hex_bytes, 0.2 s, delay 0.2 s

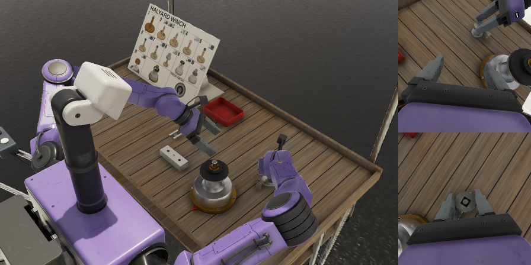R 242 1022 969, 6 78 63, 99 0 -10, 47. L 56 963 1045, 72 68 -12, -17 0 -99, 94. Base. Camera 1070, 1 66 75, 100 -1 0

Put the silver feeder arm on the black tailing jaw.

8C773B6608008008009B6800800800800800800000800800800
